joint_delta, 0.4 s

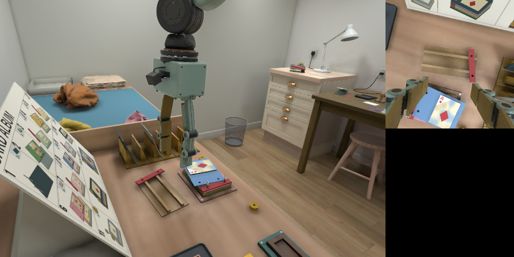R joints 46 54 77 4 48 124, 702 -661 914, 5 3 -100, 13 -99 -2, 94. Torso joints 158. Base. Camera 927 -168 1218, -45 -80 -40, -88 48 3

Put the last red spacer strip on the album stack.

R537545453681465247440
